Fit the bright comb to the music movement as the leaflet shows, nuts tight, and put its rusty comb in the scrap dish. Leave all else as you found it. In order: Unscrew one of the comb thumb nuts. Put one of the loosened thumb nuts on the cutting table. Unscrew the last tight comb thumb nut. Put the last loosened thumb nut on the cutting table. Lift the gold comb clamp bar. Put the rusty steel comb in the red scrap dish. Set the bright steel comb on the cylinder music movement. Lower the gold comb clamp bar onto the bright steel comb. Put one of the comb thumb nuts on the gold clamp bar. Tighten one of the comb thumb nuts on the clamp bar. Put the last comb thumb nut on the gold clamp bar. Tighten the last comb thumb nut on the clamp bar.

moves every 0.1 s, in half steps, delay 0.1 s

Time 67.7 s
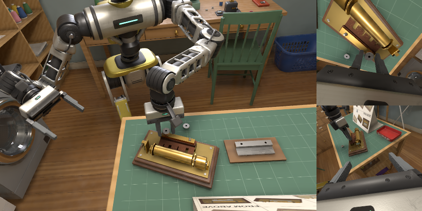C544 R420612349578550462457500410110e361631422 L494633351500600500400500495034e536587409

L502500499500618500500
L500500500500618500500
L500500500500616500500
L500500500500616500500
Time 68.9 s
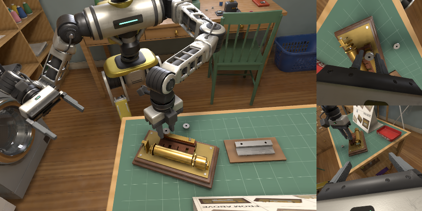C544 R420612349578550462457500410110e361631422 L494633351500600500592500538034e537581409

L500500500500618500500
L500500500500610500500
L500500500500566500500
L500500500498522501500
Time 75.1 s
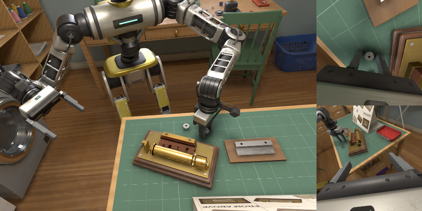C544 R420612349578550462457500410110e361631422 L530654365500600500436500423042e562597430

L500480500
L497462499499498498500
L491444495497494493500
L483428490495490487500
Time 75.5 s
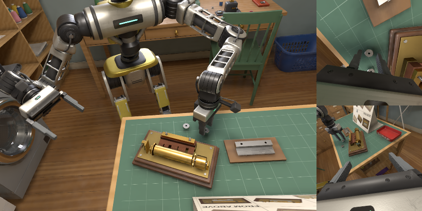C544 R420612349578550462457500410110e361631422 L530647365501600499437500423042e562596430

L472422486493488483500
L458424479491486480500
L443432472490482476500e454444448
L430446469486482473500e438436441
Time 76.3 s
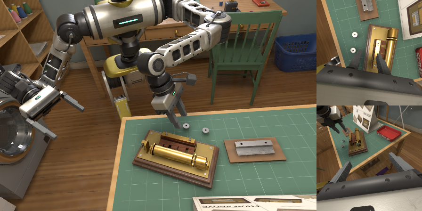C544 R420612349578550462456500410110e361631422 L503622352538591485460502408042e536572408

L463504479490492487500e445498482
L484506487495496493500
L496508495
hold
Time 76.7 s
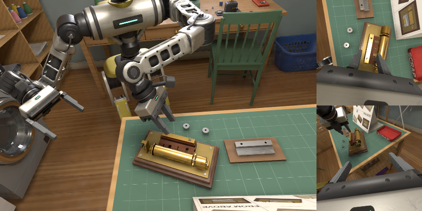C544 R420612349578550462457500410110e361631422 L498624349545588483465500407042e528573406

hold
hold
L504508498500500500492
L509518496
L516530496
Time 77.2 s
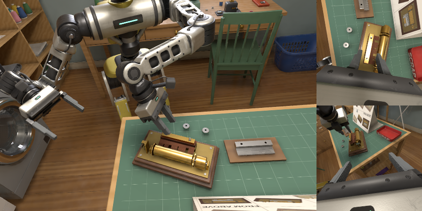C544 R420612349578550462457500410110e361631422 L499625349545588483464500407034e528574406

L521538493
L521540493
L518536492
L513524495
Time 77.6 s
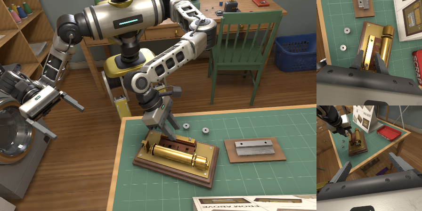C544 R420612349578550462457500410110e361631422 L502632348545588483464500407034e530577406

L507512497
hold
L500502500
hold
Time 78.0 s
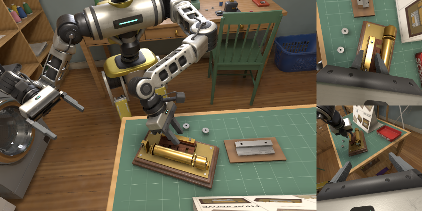C544 R420612349578550462457500410110e361631422 L504636347545588483464500407034e530579407

hold
R500500500500500500460 L500500500500500500473
R500500500500500500460
R500500500500500500460
R500500500500500500464
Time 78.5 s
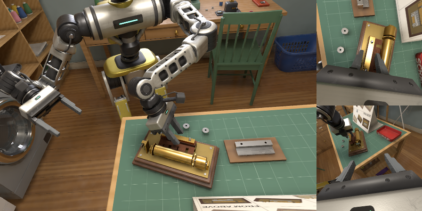C544 R420612349578550462457500410071e361631422 L504636347545588483464500407034e530579407

hold
hold
R502500499 L500498500
R515502494502500504500 L500492500
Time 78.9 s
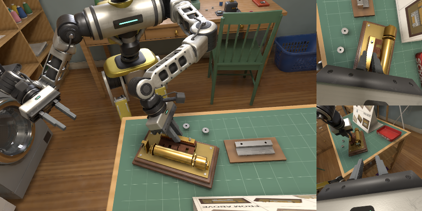C544 R420612349578550462457500410035e361631422 L504636347545588483464500407015e530579407

R531506487502500506500 L500484500
R556510478504498509500 L500472500
R579514471506498515500 L500460500
R592516472506498519500e527476415 L507456501
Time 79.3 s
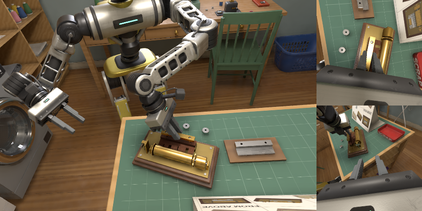C544 R433614344574557465458500409035e361627411 L504630347545588483464500407015e531576407

R596516477506498519500e548482414 L519458505
R601514483508498518500e565488418 L541468509
R603516491508498518500e578490423 L564478512
R604516499508498518500e589492432 L583484517
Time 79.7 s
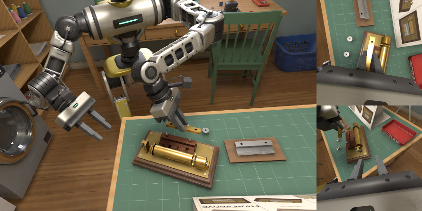C544 R454618340565570470460499409035e374624393 L513623348545588483464500407015e539571409

R604516506508496518500e595490442 L593488519
R603516513508496518500e599486452 L596490520
R602516520508498518500e598484460 L596492520
R600514527508498518500e598482469 L596492520
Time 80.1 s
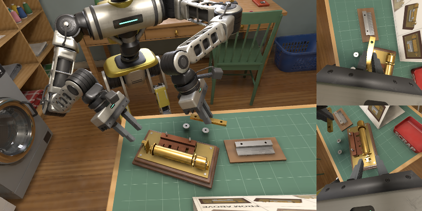C544 R475621342556579476462499408035e390622383 L531621352545588483464500407015e551570416

R597514533507496517500e595482479 L596490520
R580516531506496515500e580486490 L596490522
R562516524507498510500 L596490520
R539514514 L590490518
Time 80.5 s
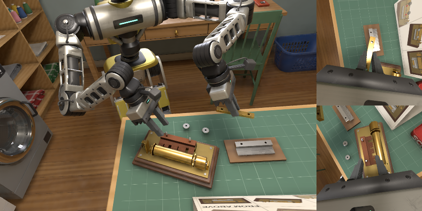C544 R496625348546587482464500407035e414617378 L555619357545588483464500407015e566569429

R518512506501500502500 L581492518499500498500
L559494512
L538494508
L519496503
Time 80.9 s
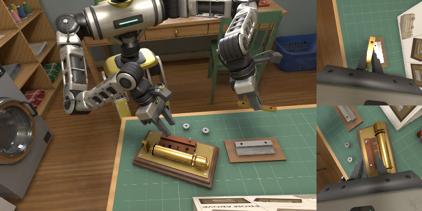C544 R498627349545588483464500407035e416617378 L569618360545588483464500407015e571569435

hold
R500500500
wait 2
R504508498
R509516496
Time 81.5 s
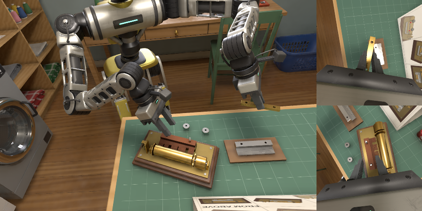C544 R498627349545588483464500407035e416617378 L570617360545587483464500407015e572569436

R516528496
R521538493
R520542491
R518536492
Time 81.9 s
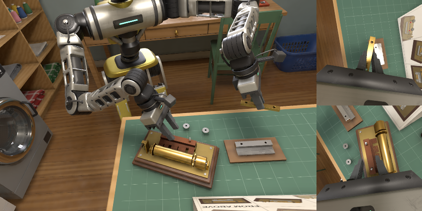C544 R502634348545588483464500407035e417619380 L570617360545587483464500407015e572569436

R514522496
R506512500
R502506499
hold
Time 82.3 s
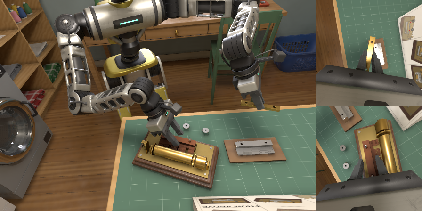C544 R504638347545588483464500407035e418620381 L570617360545587483464500407015e572569436

hold
hold
R500500500500500500474
hold
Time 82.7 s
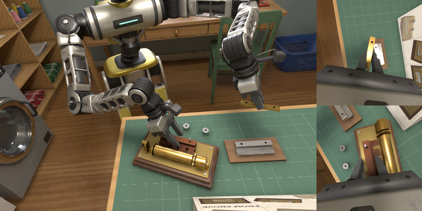C544 R504638347545588483464500407032e418620381 L570617360545587483464500407015e572569436

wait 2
R500496500
R500490500
R500476500
R500460500
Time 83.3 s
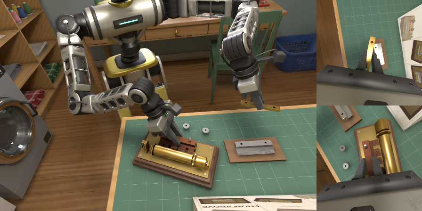C544 R504638347545588483464500407019e418620381 L570617360545587483464500407015e572569436

R500452500
R500450500e514484492
R495450498
R485454495
